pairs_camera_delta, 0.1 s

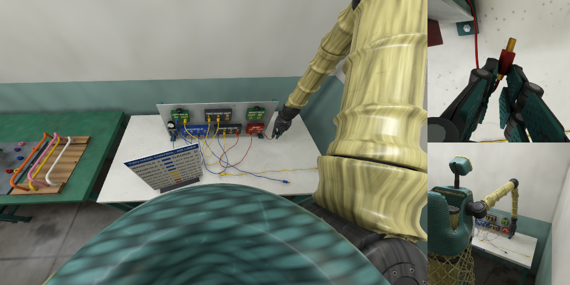R 407 -56 934, 3 51 86, 94 29 -20, 14. Base. Head -10 55. Camera 865, 0 -57 -82

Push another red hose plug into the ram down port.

position x=-35 y=+15 z=-21 rotation rx=-0.5 ry=-5.2 rz=-7.5 grip=-14 | base forward=+0 left=+0 turn_left=+0.0
